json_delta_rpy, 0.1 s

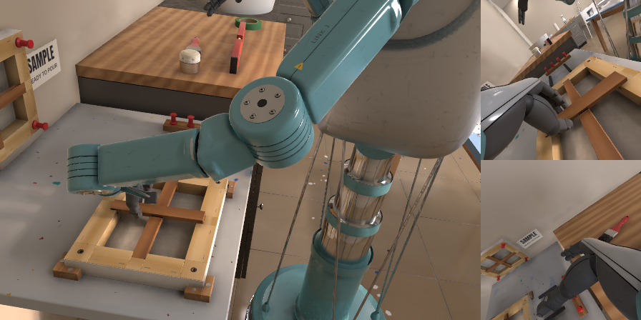R 460 -44 348, 7 87 -49, 86 -30 -41, 96, tips 15 -12 123, 21 106 124, 4 106 125. L 377 415 47, -1 -18 -98, -36 92 -17, 18, tips 14 -27 125, 24 -59 126, 6 -61 125. Base. Camera -25 917 579, 31 -78 -54, -90 -43 10

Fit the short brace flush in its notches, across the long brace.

{"left": {"position": {"x": 0.5, "y": -0.9, "z": -1.4}, "rotation": {"roll": 2.0, "pitch": 0.6, "yaw": 0.0}, "grip": 0.04}}
